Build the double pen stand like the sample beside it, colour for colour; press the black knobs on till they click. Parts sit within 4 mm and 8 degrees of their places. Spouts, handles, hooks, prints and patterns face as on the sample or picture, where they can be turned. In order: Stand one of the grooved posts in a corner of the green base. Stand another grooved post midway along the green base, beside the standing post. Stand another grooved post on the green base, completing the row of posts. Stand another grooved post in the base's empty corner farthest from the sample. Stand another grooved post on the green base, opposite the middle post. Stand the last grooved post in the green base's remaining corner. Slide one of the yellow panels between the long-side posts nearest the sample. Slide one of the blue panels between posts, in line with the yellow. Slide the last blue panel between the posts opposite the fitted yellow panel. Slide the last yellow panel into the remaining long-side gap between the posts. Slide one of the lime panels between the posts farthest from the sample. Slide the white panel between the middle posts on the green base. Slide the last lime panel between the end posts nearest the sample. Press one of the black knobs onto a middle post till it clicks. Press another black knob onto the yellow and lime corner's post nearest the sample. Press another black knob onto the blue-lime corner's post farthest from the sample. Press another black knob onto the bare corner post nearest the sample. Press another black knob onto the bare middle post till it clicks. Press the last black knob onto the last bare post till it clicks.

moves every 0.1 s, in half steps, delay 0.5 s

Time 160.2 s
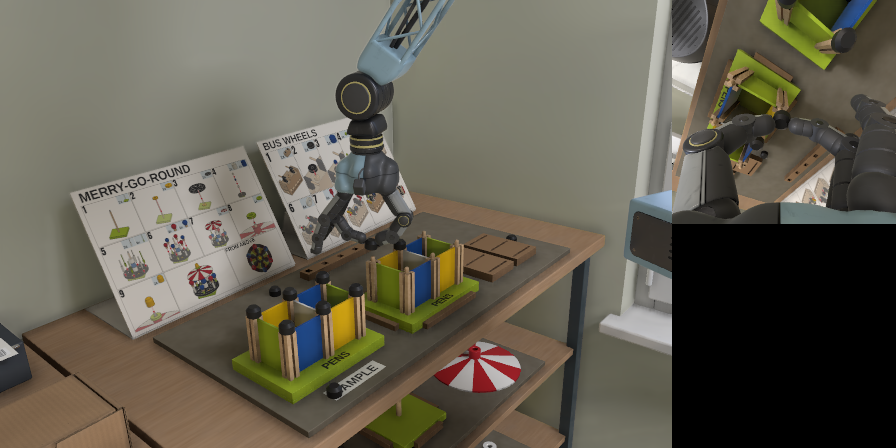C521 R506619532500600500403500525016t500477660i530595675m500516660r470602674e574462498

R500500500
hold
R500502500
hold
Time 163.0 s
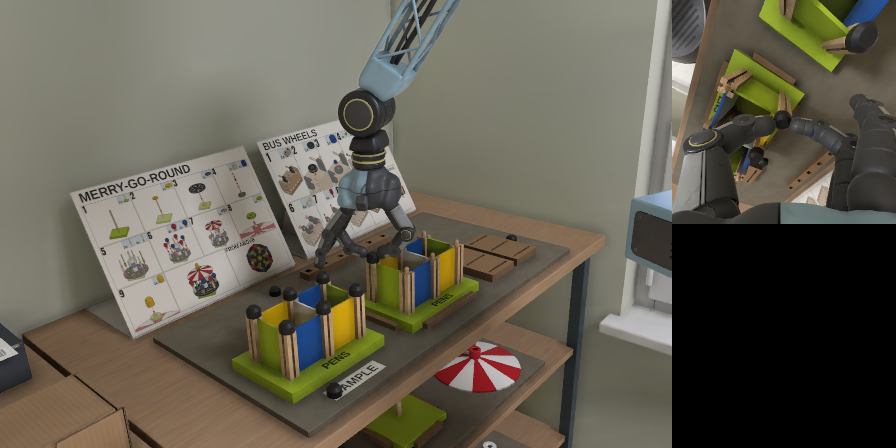C521 R507626532500600500403500525017t500477658i530594676m500517661r470602674e571466500

Rt500498500i500502499
Rt500495500i500507497m500507500r500506497
R500496500t500493500i500518490m500511500r500514491
R500482500t500493500i500520488m500510499r500517488
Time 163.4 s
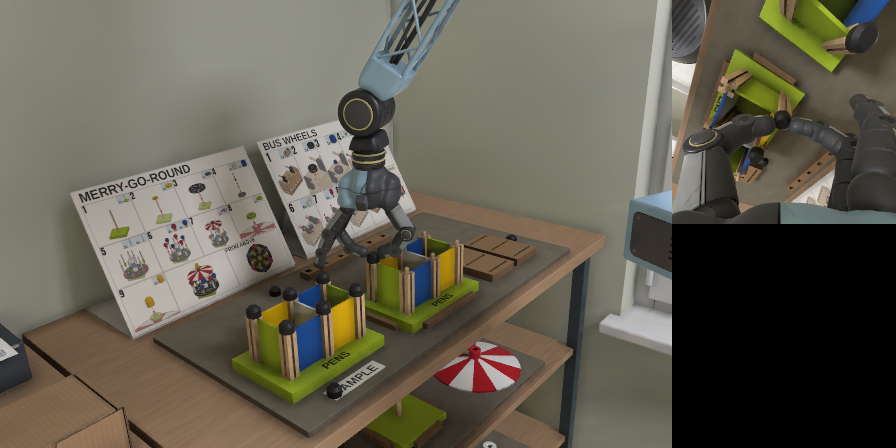C521 R507625532500600500403500525017t500477658i530594676m500517661r470602674e572466500

R500470502t500496500i500518488m500505500r500514490
R504466507i500513490m500501500r500509492
R509474518500504502500i500509493r500506495
R523486544500510502500r500505496
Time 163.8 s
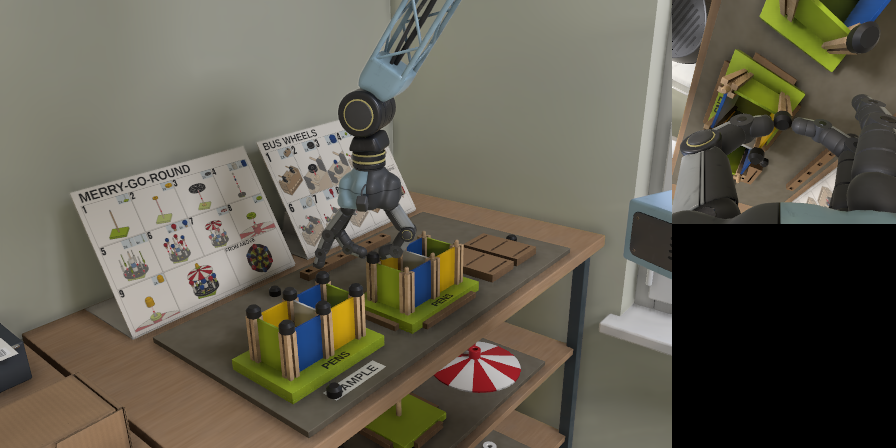C521 R507626532500600500403500525022t500475658i530597675m500520661r470603673e572466500

R536496569501514504500
R548500591501518506500
R552500600502520508500
R553498604504522507500i500500499
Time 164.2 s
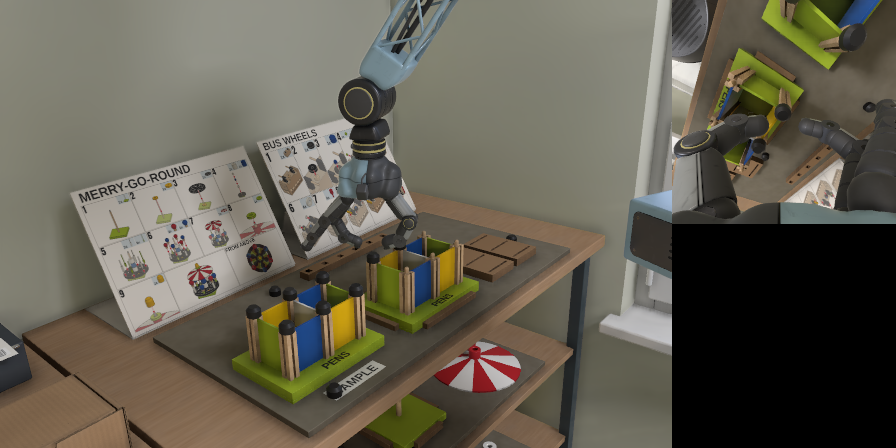C521 R507620533500600500403500525037t500469658i530620660m500529660r470621660e574463499

R553502604504520507500
R552514600504520507500i500501499
R548532593503518505500
R540560578503516505500
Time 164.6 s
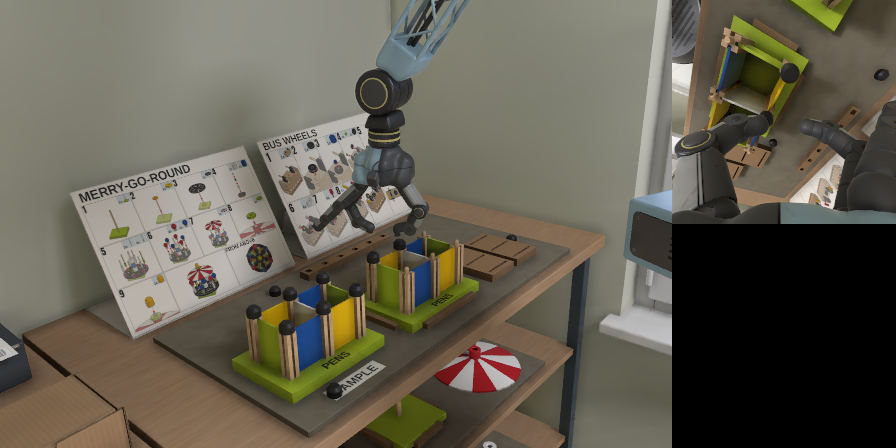C521 R515619548497600501407496536037t500469658i530624657m500529660r470624658e579462504

R530582561503512503500
R520588540503508503500
R512578524502506501500
R506556509
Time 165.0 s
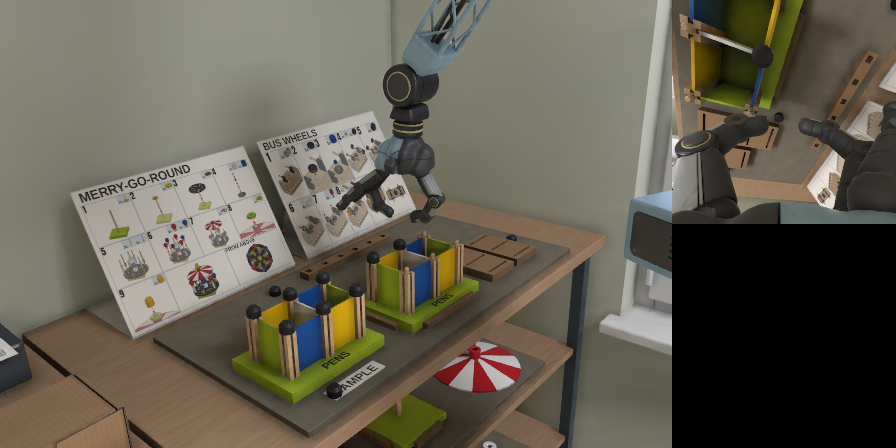C521 R526621569492600504413491549037t500469658i530625656m500529660r470624658e588464514

R500534502
R500514500
hold
hold
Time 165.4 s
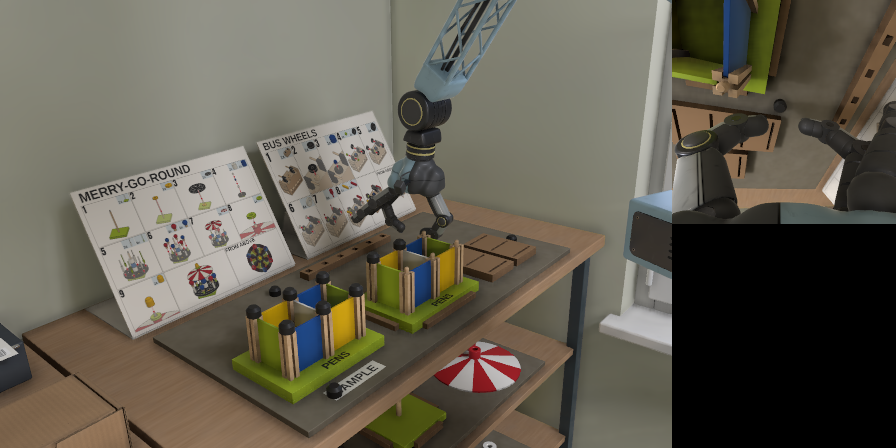C521 R531637581490599506418488555037t500469658i530625657m500529660r470624658e588476524

R500500500
hold
hold
R500502500t500501500m500499500
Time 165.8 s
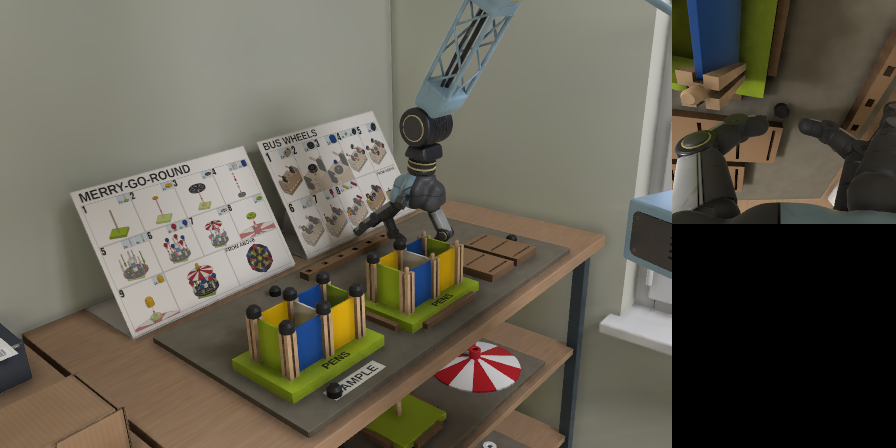C521 R532643581490599507418488556037t500469658i530625657m500528660r470624658e586481527

R499512502t500504500m500496500
R499526504t500505500m500495500
R499534504t500505500m500495500
R500534502m500495500
R500522500t500503500m500495500
R500514500t500503500m500495500
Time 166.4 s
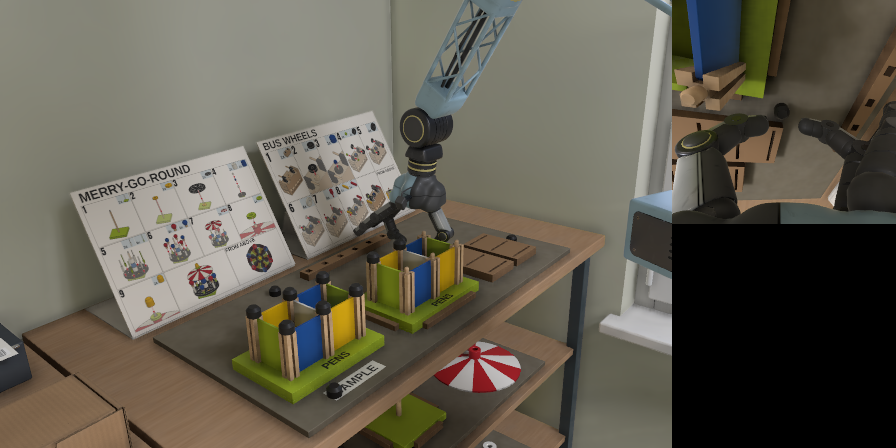C521 R532643581490599507418488556036t500469658i530625657m500528660r470624658e586482527

R500506500t500504500m500495500
Rt500504500m500495500
Rt500504500m500498500
Rt500502498i500498502m500494497r500499500
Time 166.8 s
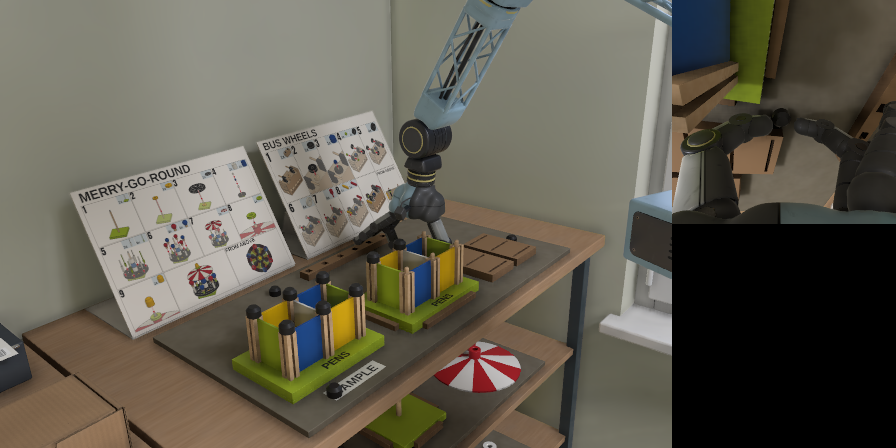C521 R531650582490599507418488556025t500474658i530625657m500522660r470624658e585486529

Rt500503497i500496504m500493496r500498501
Ri500495504m500492496r500499501
R500498500t500504498i500497502r500501499
R500482500i500498502m500491496r500502498
R500460500t500505498i500496503
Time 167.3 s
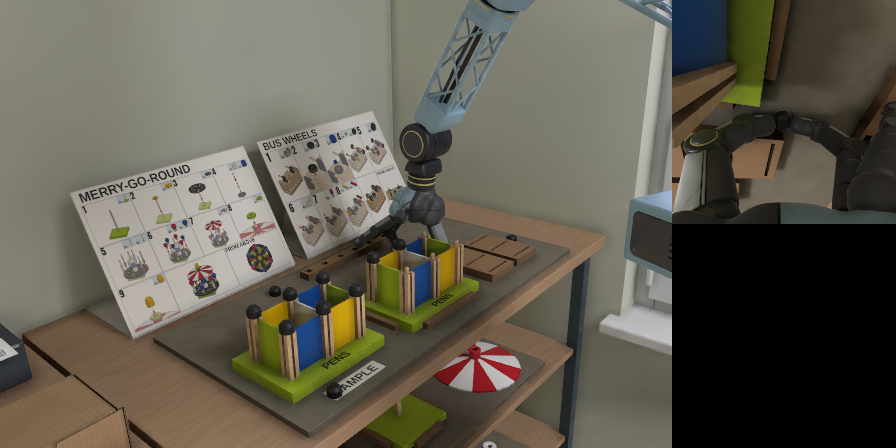C521 R531651582490599507418488556017t500477659i530625657m500518661r470624658e584488529

R501426496m500490495r500497502
R503404487500502498500t500506497i500499501r500495504
R504394468497504497500t500507497m500489494r500495504
R507400447494506493500
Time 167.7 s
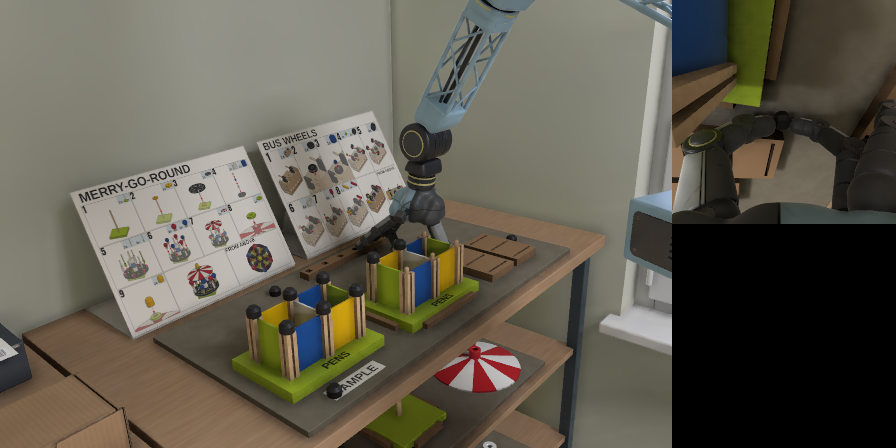C521 R531651582490599507418488556017t500477658i530620661m500517661r470619662e584487529

R510416432491508490500t500508496i500502498m500487493r500497502
R510434427491510488500
R509460436491508490500
R508482450494506491500t500509495i500496503m500485492r500498501
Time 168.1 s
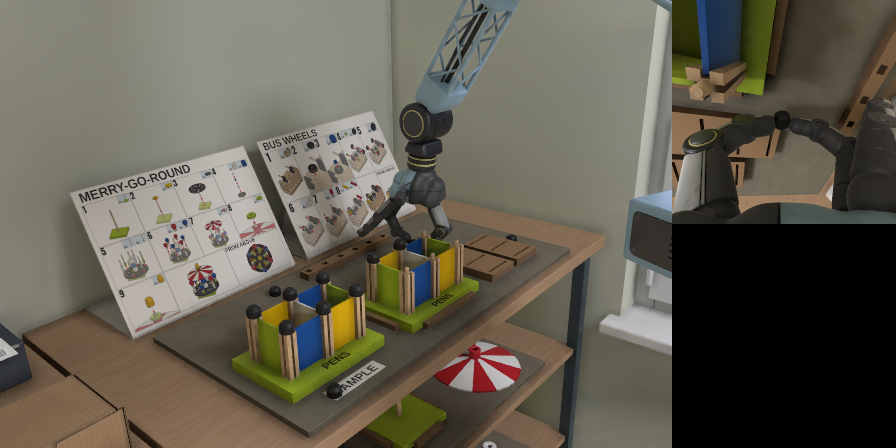C521 R532638581490599507418488557017t500477658i530613667m500517661r470618663e587477525

R506500474
R501510487t500510495i500495504m500484491r500498501
R499510496
R500510500t500511494m500482490r500499501
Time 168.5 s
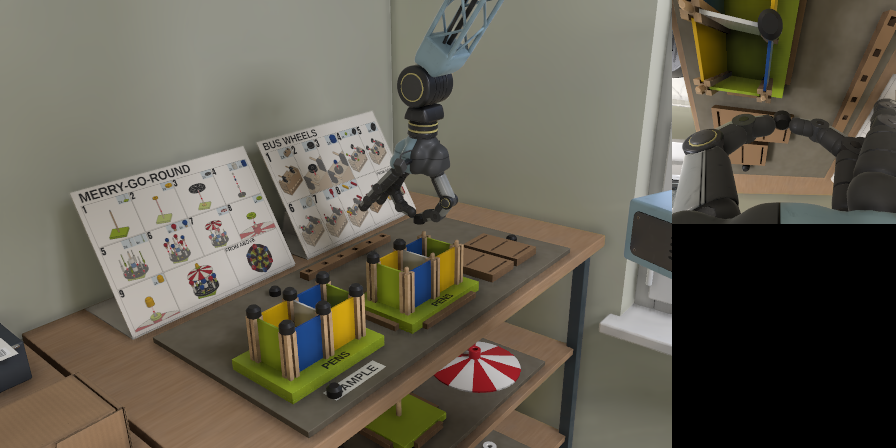C521 R533622570495600504420494560017t500477658i530618663m500517661r470614666e589463513

hold
R502504500t500512494m500481489r500498502
hold
Rt500513493m500480488r500497501
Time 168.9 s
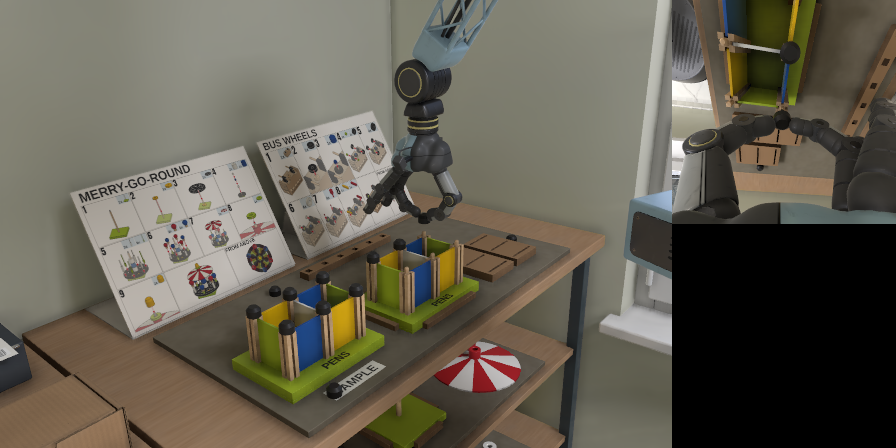C521 R535618562500600501423499563017t500477658i530614666m500517661r470611667e587460509

hold
Rt500514492i500499500m500479487r500498501
hold
Rt500515491i500498501m500478486r500499501
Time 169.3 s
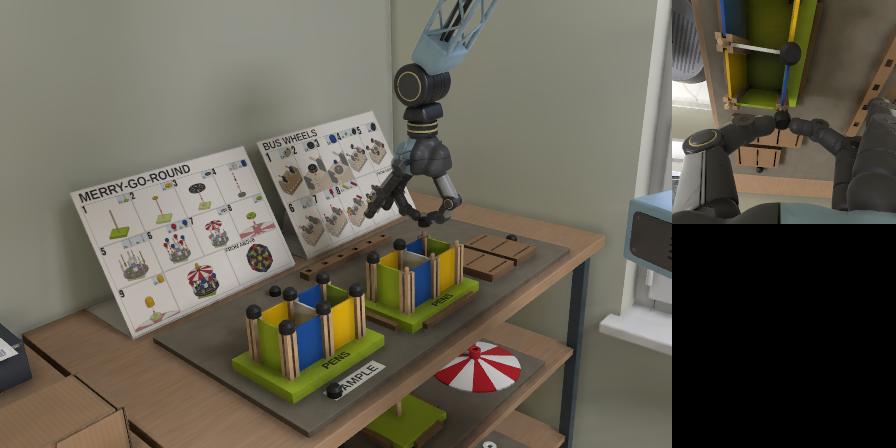C521 R534620561500600500423500563016t500477658i530612667m500517660r470610668e587461510

Ri500495503m500477486r500498501
Rt500516491i500494504m500476485r500498501
R500502500
R500506500504500507500t500517490i500496502m500475484r500498501
